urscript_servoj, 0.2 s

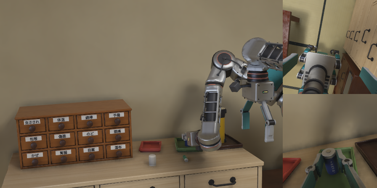R joints -43 146 19 121 -163 140 109, 468 -577 52, 0 -97 -22, -100 0 0, 34. L joints 136 5 -91 92 -89 111 -129, 417 -43 196, 0 0 -100, 0 -100 0, 144. Torso joints 210. Camera 1024 1124 570, -20 -96 -18, -98 20 -4
servoj([-0.7578, 2.5490, 0.3261, 2.1069, -2.8409, 2.4353, 1.9035]) # right
rq_move(196) # right
servoj([2.3687, 0.0928, -1.5826, 1.6139, -1.5620, 1.9371, -2.2449]) # left
rq_move(0) # left
set_torso([0.210])

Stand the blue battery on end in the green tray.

rq_move(151) # right
